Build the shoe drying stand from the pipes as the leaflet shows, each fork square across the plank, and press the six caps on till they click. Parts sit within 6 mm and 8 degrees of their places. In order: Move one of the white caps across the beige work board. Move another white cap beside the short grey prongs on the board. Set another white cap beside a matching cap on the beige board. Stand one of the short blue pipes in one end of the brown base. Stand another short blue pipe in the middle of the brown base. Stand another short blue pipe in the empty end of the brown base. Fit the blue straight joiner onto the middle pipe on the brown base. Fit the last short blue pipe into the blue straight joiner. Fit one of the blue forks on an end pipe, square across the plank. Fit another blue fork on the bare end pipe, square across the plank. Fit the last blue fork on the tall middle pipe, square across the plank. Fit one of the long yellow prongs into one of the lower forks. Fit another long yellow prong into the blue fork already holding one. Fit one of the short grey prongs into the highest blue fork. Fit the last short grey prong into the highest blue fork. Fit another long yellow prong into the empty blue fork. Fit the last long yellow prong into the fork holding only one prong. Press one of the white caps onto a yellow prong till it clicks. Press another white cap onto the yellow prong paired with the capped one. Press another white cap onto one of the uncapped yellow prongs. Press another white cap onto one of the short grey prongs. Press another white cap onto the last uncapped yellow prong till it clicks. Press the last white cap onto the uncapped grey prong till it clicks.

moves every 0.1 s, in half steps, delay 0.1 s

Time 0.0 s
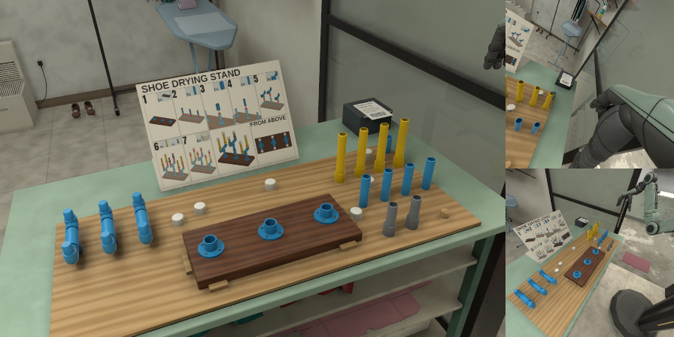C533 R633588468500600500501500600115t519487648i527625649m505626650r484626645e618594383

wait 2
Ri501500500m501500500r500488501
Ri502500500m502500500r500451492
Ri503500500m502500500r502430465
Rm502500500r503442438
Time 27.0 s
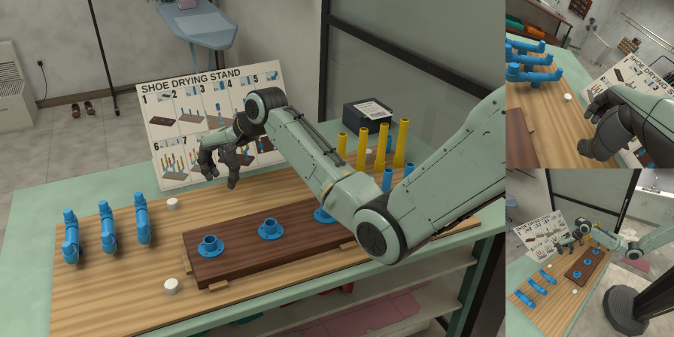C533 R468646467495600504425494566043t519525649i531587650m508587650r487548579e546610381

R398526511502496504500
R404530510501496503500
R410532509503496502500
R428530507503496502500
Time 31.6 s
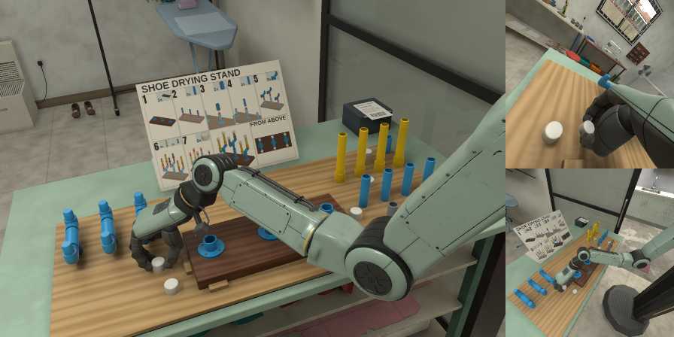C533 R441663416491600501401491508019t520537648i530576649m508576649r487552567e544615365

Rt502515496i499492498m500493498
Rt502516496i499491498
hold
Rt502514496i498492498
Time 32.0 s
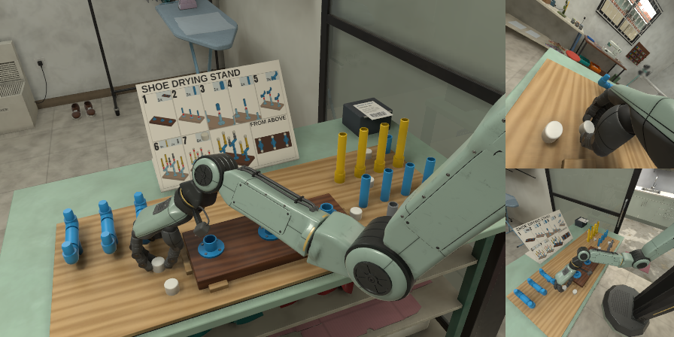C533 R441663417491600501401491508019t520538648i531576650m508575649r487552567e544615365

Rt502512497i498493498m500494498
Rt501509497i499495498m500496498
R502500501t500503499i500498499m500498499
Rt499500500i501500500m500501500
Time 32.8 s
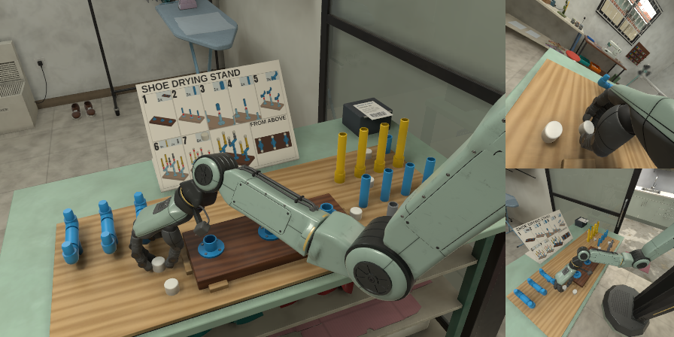C533 R441663417491600501401491508023t519536648i531578650m508577650r487552567e544615365

R500478500t500493500i500507500m500507500r500499503
R503458502t500492500i500507500m500508500r500499506
R527442511498502499500i500504500m500505500r500499506
R554434520498504499500r500499506
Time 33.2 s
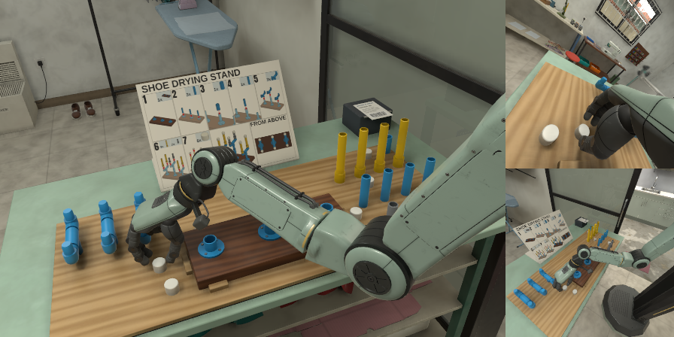C533 R442656417491600501401491508037t519529648i531585650m508585650r487551572e544615366

R577440528497506501500r500498505
R590452535497506501500r500498505
R596466536497506498500
R596472536497506498500
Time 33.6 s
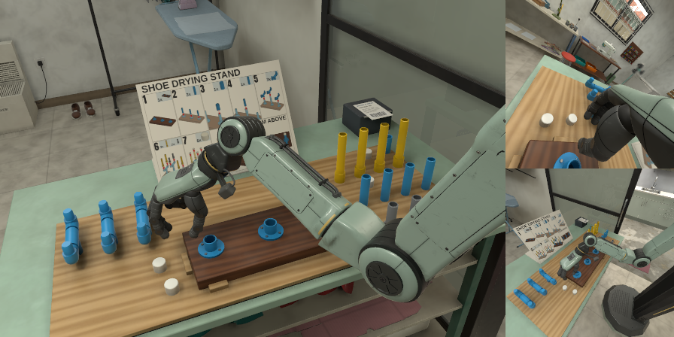C533 R459644424490600500401490513039t519527648i531585650m508585650r487549578e552618366

R597474535497508498500r500500501
R600476534498508499500
R601478532498508499500
R601478532499508497500
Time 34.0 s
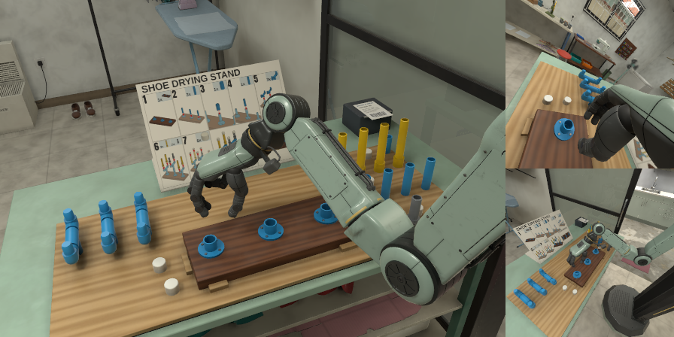C533 R481638431490599500402490518039t519527648i531585650m508585650r487549580e561620365

R602482531499508497500
R602486531499510497500
R602490531499510497500
R604496532501508496500
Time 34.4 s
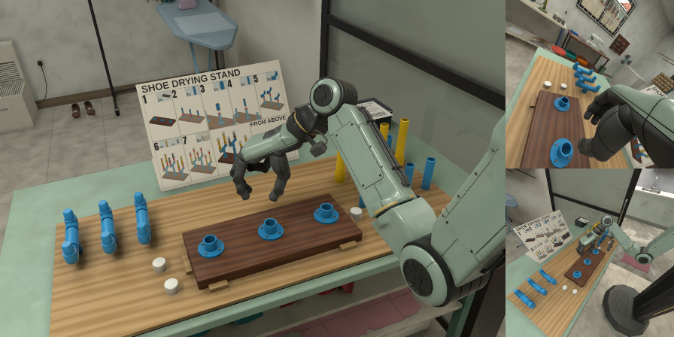C533 R503634438490600500404490525039t519527648i531585650m508585650r487549580e568621365

R603500536502506497500
R601502540501508498500
R600504538499508497500
R601506540501506496500
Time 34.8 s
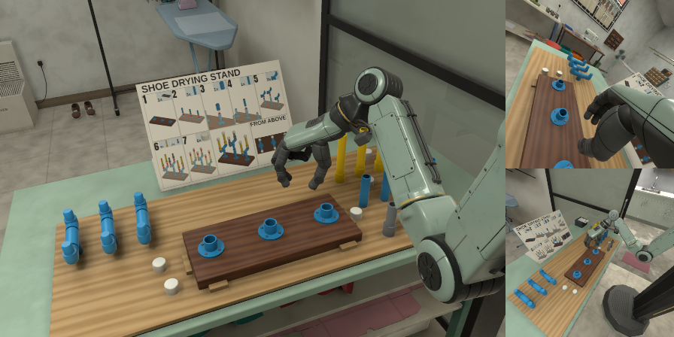C533 R525634446491600502405491531039t519527648i531585650m508585650r487549580e574620367

R600508541501506496500
R599510543499506497500
R597512542499506497500
R596516541499506497500
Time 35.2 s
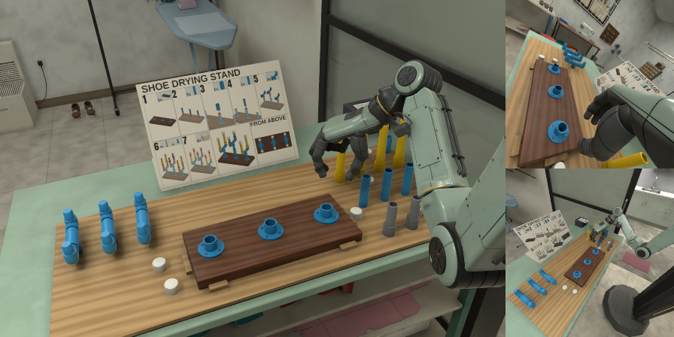C533 R547636455492600502407492535039t519527648i531585650m508585650r487549580e579619372

R575518532
R550518522501504498500
R525512512
hold
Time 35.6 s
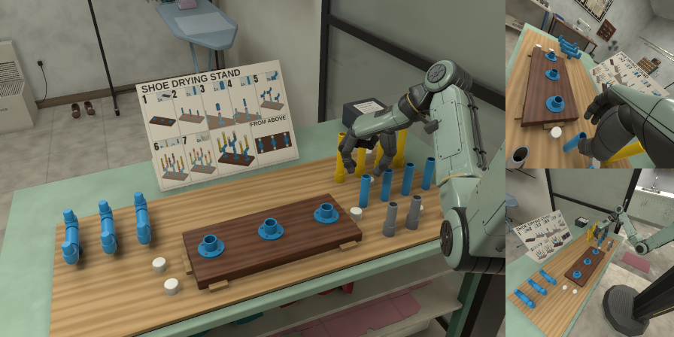C533 R561639462492600503408492538039t519527648i531585650m508585650r487549580e583618375

R500500500
hold
hold
R498518499t500502500i500498500m500497500
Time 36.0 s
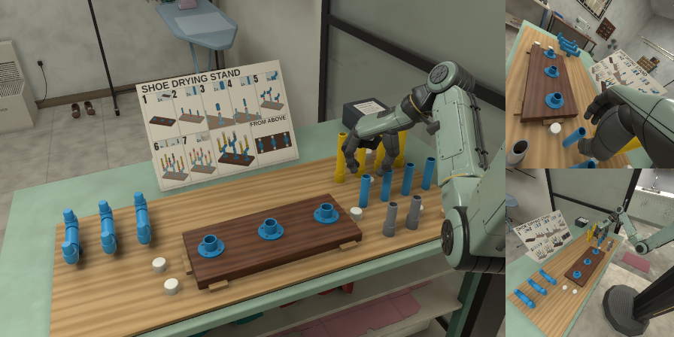C533 R562640462493600503408493538039t519527648i531585650m508585650r487549580e583618375

R498534499t500505500i500494500m500494500
R498538499t500509500i500491500m500491500
R500530500t500510500i500490500m500490500
R500518500t500509500i500489500m500489500
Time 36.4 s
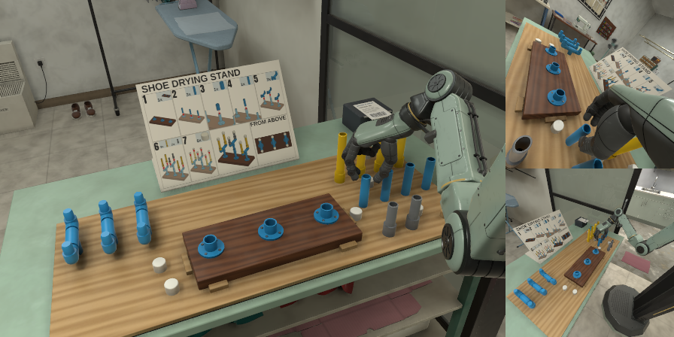C533 R562646462493600503408493538025t519534648i531578650m508578650r487549580e583618373

Rt500508500i500496500m500495500
Rt500498500i499500500m500500499
Rt502512496i498494498m500495497r500500498
Rt503524490i497487495m499488494r500500496
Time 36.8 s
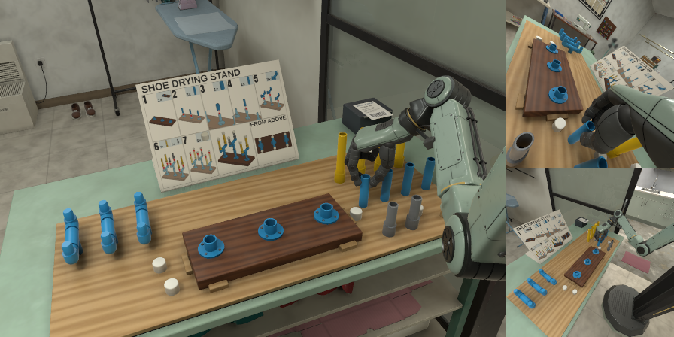C533 R562648462493600503408493538016t519538649i531573650m508572649r487549580e583619372

R500498500t503524491i498487495
R500480500t503524492i498485495m499489496r500500496
R496462499t503523492r500500497
R471452490498500499500r500500497
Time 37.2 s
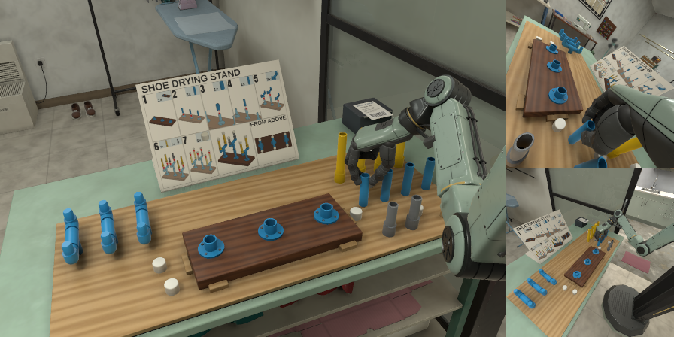C533 R561645462493600503408493538010t519541647i531573650m507569648r487549575e583618373

R443450481t503522492m500492496r500501497
R423452474500502500500
R412458469t503524491i497484494m500491496r500501497
R410462465t503527489i497483493m500490495r500501497
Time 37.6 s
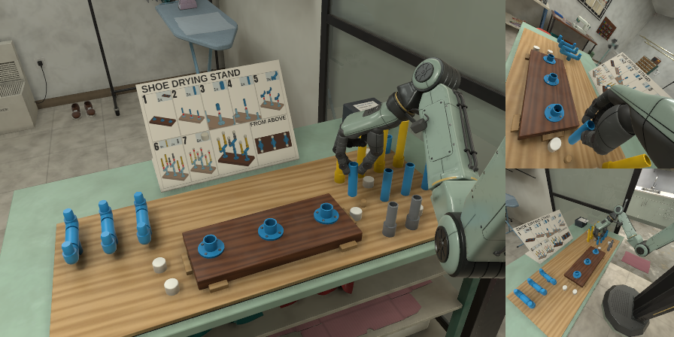C533 R548634457494600503408493539010t519541647i531572650m507568648r487550571e578619372

R412466467499500502500r500501497
R410470465r500501498
R409474463t504526490i496484494r500501499
R409480460
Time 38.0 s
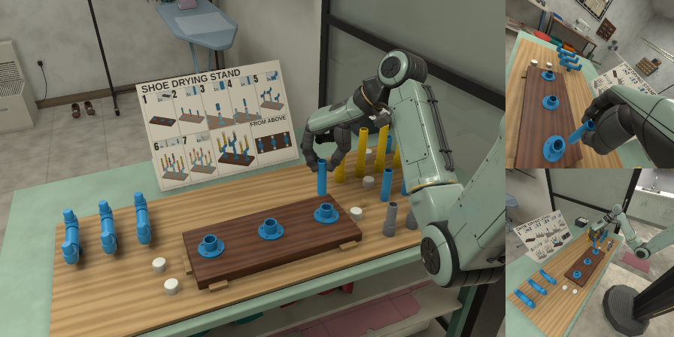C533 R528627449494600503408494539009t518541647i532571650m508568648r487551568e572619370

R407484459
R407490459t505524491m500491496
R408498457499498502500i497485494
R407502456
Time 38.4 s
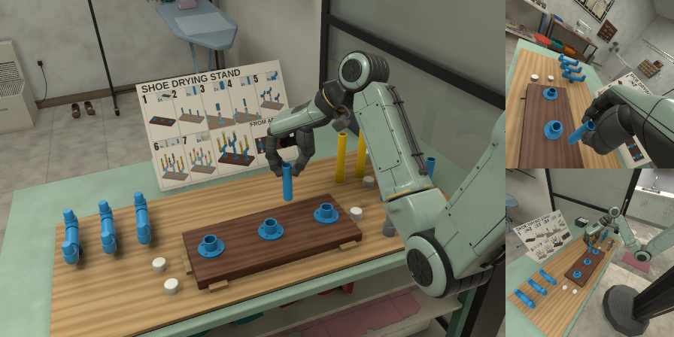C533 R508624440494600502408494539010t519541648i532572650m508568649r487551568e566620367

R407506456t504523491m500492496
R407508459
R409510460502498501500
R409514460
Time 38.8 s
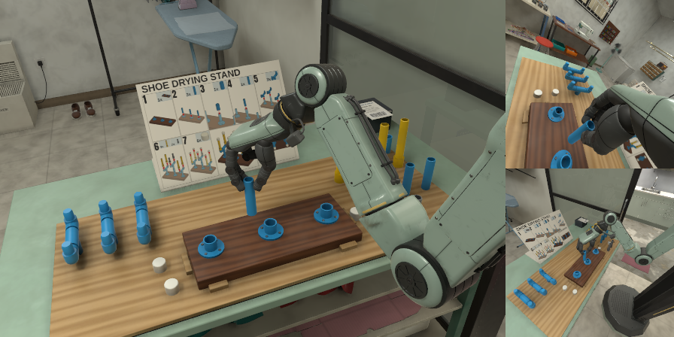C533 R488626430494600502408494539010t519541647i532572650m508569649r487551568e559620364

R414516463
R433516471
R455516481
R480510491
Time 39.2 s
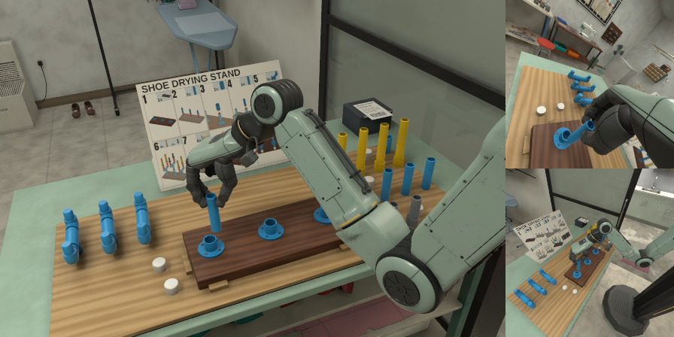C533 R471629423495600502408494538010t519541647i532572650m508569649r487551568e554619362

Rt504520493i496486495m499493497
R500500500t504518494i496488496m499494498
R500500500t504515495i497489496m500496498
hold
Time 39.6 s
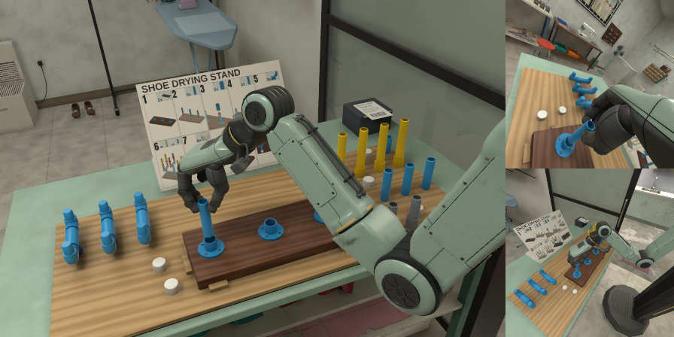C533 R469630422494600503408493538010t519541648i531572650m508569649r487551568e554619361

hold
Rt503517494i497487495m500495498
hold
Rt503519494i497486495m499494498
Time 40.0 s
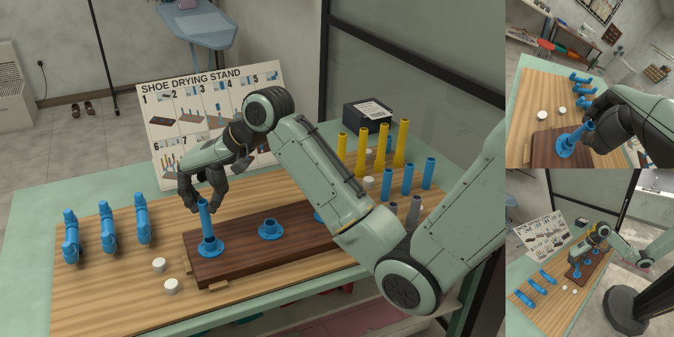C533 R469630422494600503408493538011t520541647i531572650m508569649r487551568e554619361

Rt503519493
R500502500t503520493
R503508502499500502500
R506516502t504519493
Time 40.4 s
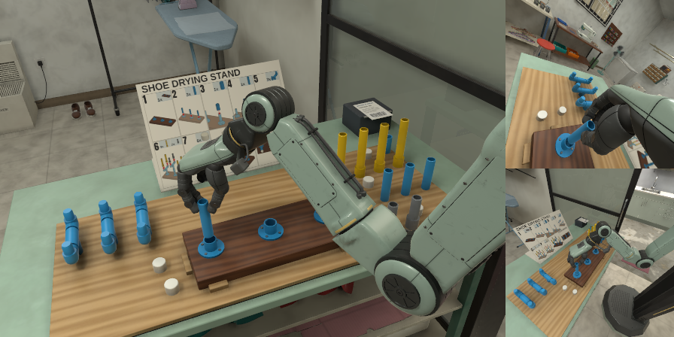C533 R469631422493600502408493538010t519541647i531572650m507569649r487551568e555619361

R504520501501500503500
R502520501
R500522500
R500524500
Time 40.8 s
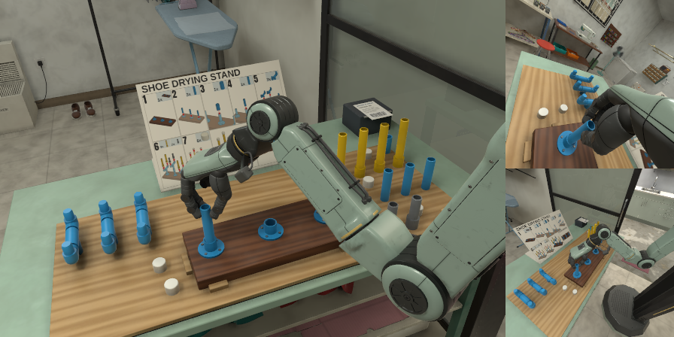C533 R470635423492600502408492538010t520541647i531573650m507569649r487551568e557620359

R500526500
R501526498
R501516498
hold
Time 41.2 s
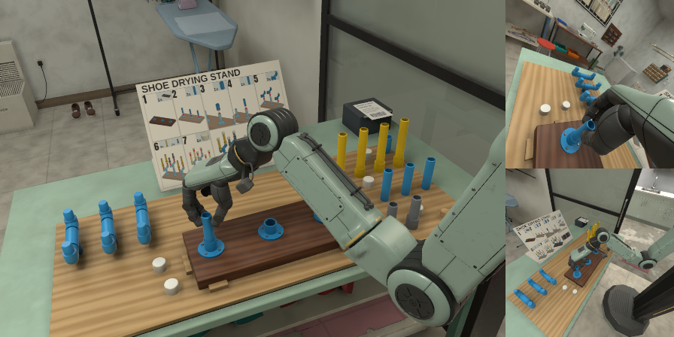C533 R470640422492600503408491538010t520541647i531573650m507568649r487551568e559621358

Rt503522492i497484494m500493497
Rt504525490i497482493m500491496
Rt503520493i497486495m500493497
R500504500t501507498i499495499m500498499
R500502500t500499500i500501500m500501500
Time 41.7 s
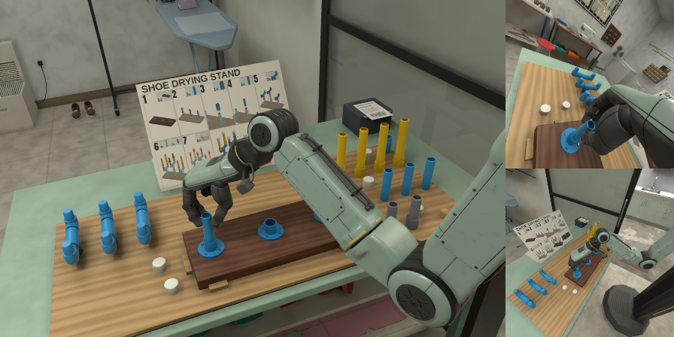C533 R470640422492600503408491538010t519541647i531572650m507568649r487551568e559621358

hold
R499500502t500499500i500501500m500501500
R500498500m500501500
R500492500t500498500i499503500m500504500
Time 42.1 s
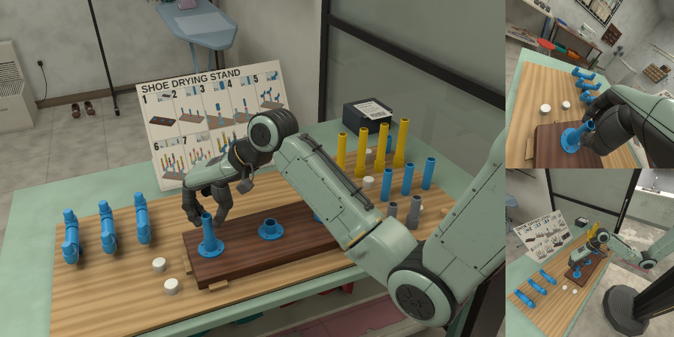C533 R470640423492600502408492538014t519539648i532575650m507570649r487551568e558621358

R500474500t500493500i499507499m500511500r500499503
R505458503t500489501i499510500m500514501r500498507
R532454514500504500500t500492501i500507500m501510501r500497508
R560458526500506500500m501504501r500498507
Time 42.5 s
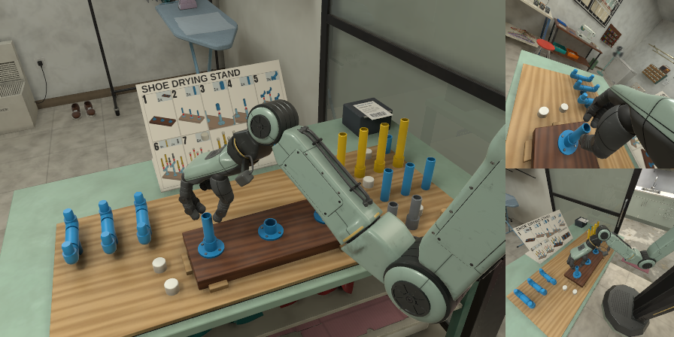C533 R471633423492600503408491538033t519531648i530583650m507582649r487550573e558620360

R581468533500508500500i500499500r500499505
R592478538500510500500i500499500
R597486539501510498500r500500502
R597490539501510498500
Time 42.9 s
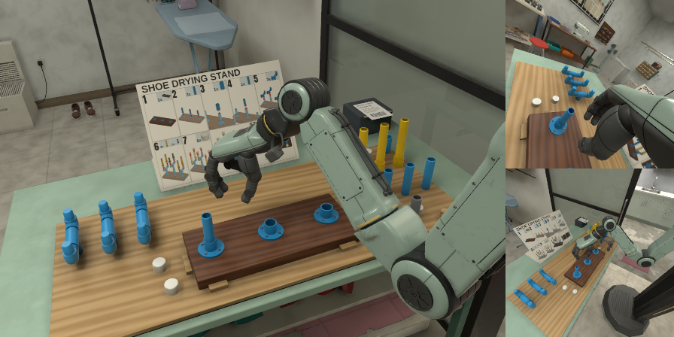C533 R489627431491600504411491544036t519528649i531583650m508584650r487548579e563621360

R597492539501510498500
R597496539499510497500
R598502537499512497500
R599508536499512497500
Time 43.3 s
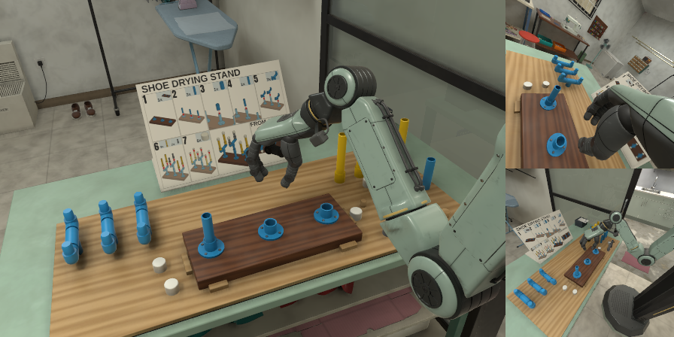C533 R510625439492600505414491551036t519528649i531583650m508584650r487548579e569622361

R597514535498510499500
R597520535498508499500
R596522536498508496500
R595522538498508496500
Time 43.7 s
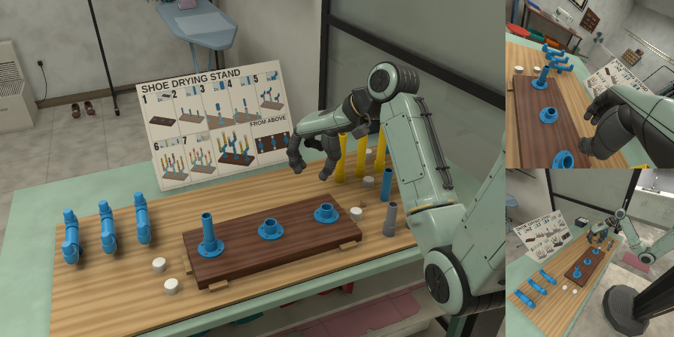C533 R532629447492600504418491557036t519528649i531583650m508584650r487548580e575622361

R594522540499506497500
R594522540499504497500
R594520540499504497500
R594520540501506498500
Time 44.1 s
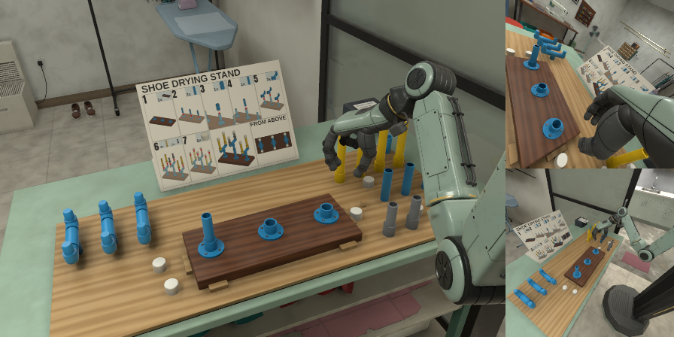C533 R552633456493600504421492560036t519528649i531583650m508584650r487548580e580621366

R592520538
R586520537499504497500
R569518530
R547516520
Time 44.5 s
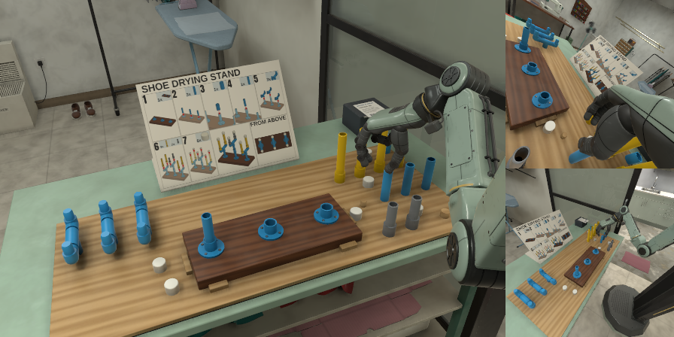C533 R572638464494600504423493563036t519528649i531583650m508584650r487548580e585619371

R522510510502502497500
R505502503
hold
hold
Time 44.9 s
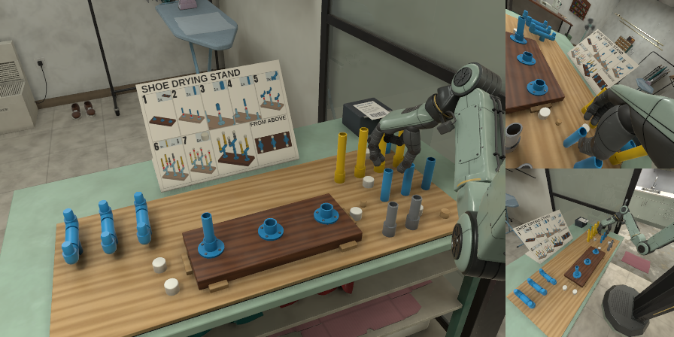C533 R576639466495600505423493563036t519528649i531583650m508584650r487548580e586618372

hold
R500518500t500502500i500499500m500498500
R500534500499500502500t500505500i500495500m500494500
R498538499t500508500i500492500m500491500
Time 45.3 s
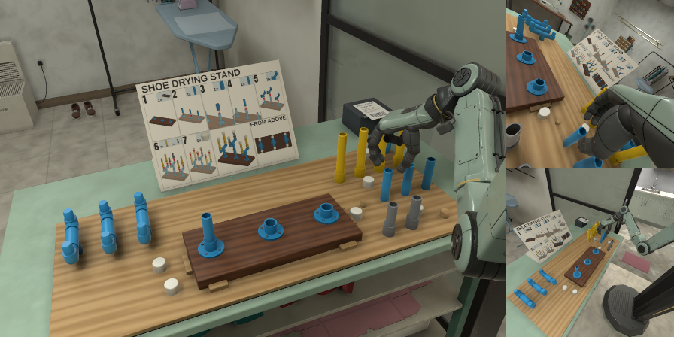C533 R576642466495600504423493563034t519529649i531583650m508583650r487548580e586619371

R500532500t500510500i500490500m500490500
R500518500t500511500i500490500m500494500
Rt500503500i500495500m500494500
R500500500t501505499i499497499m500496499
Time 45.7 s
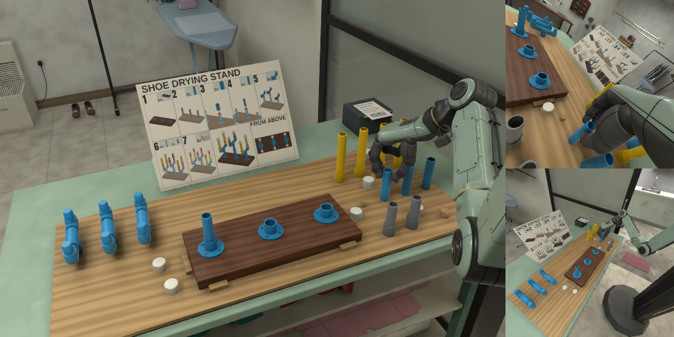C533 R576648466494600504423493563015t519539649i531573651m508573650r487548580e586619370

Rt503519493i498491496m499490495r500501497
Rt504532487i498486494m499486492r500500496
R500496500t503524491i498488496m499490495
R500480500t502518493i498489496m500493496r500500497
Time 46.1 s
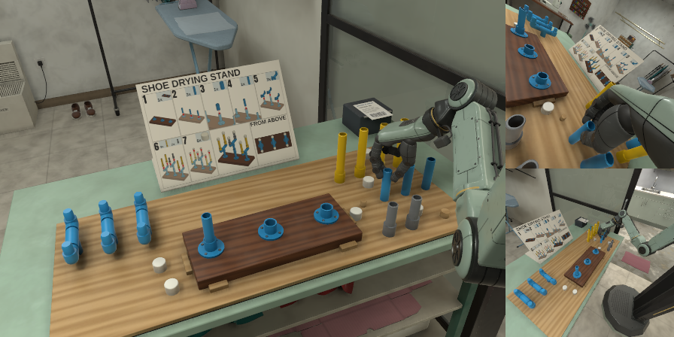C533 R576648466494600504423493563010t520542648i531572650m508570649r487548576e586619370

R494462498r500500497
R467454488t501518494r500500497
R438454475t502519493m500492497r500501497
R417460466t502523491i498487495m499491496r500501497
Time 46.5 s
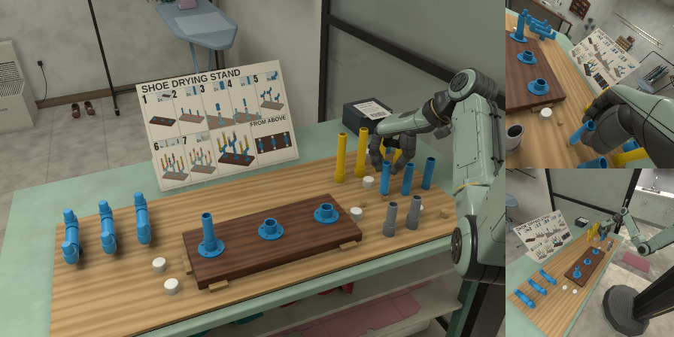C533 R572640464494600504423493563011t520541648i531572650m508570649r487548573e584620369

R409464463t503526490i497485495m499489496r500501497
R408468462t503529488i497484494m499487494r500501497
R409468463501502503500t504531487i496483493m500486494
R407470463t504530487m500487494r500501498
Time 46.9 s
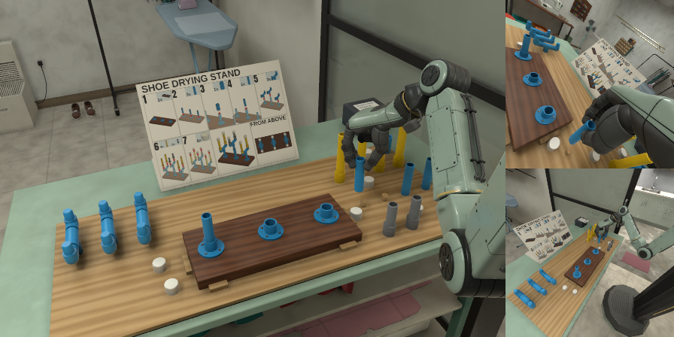C533 R552632456495600505423493564010t519542647i531572650m507570649r487550569e578621364

R407472463500502500500t503529488m500488494r500502499
R405476462
R403482461500502500500t503528489i498483494
R404492459t503527489i498484494m500489495
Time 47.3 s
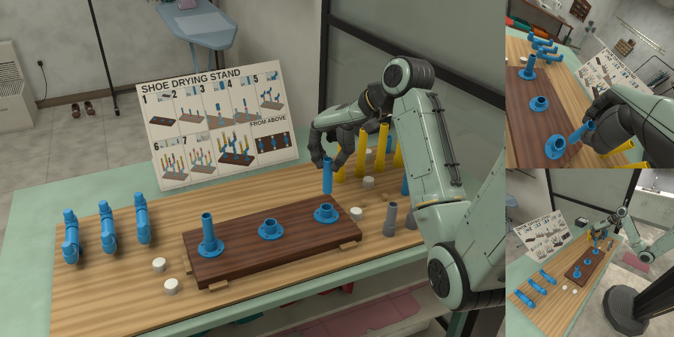C533 R531626448496600505424493565010t519541648i530572650m508570649r487552567e572622361

R405502458
R408510454499502502500t502526490m499490495
R415516454t502525490i497485494
R434516465
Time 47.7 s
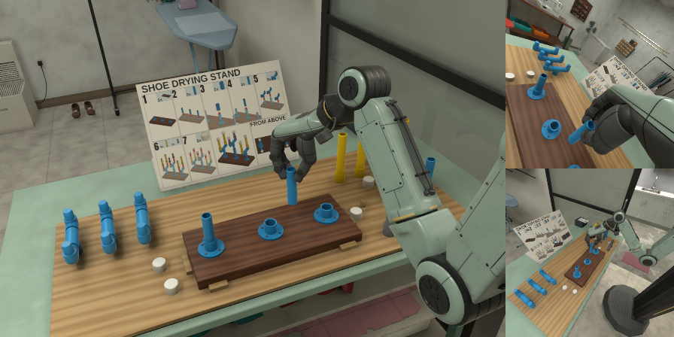C533 R511627438496600505425494566010t519542648i531572650m508570649r487552567e568623356

R455516477501500503500
R479512488
hold
R500500500
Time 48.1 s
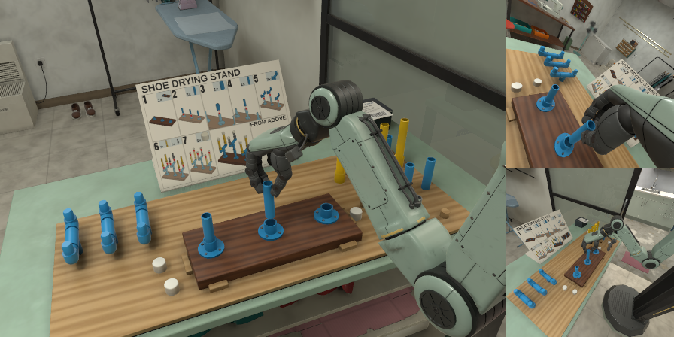C533 R502630433495600505426493567010t519542647i531572649m507570649r487552567e568623354

hold
hold
hold
hold
R503508499498500503500
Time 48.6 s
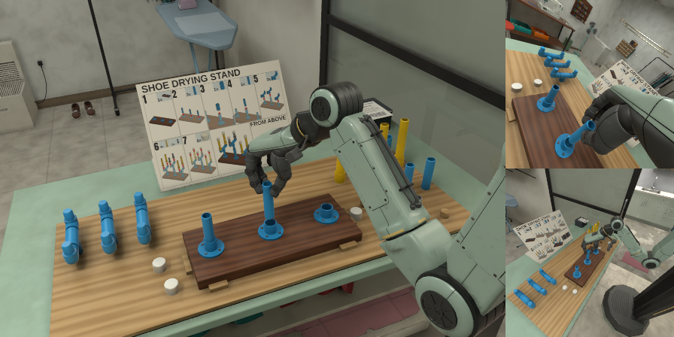C533 R502630433495600505426493566010t519542647i531572649m507570649r487552567e568623354

R504518498499500504500
R504522498501500503500
R502520497
R500522500
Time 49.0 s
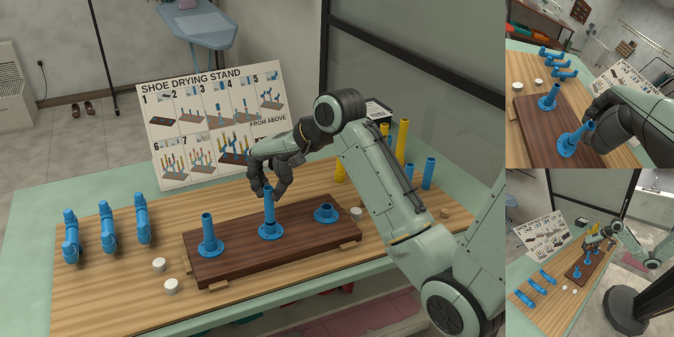C533 R503633433493600504426492566010t519542647i531572649m507570649r487552567e570624351

R500526500
R500528500
R501526498
R500514500
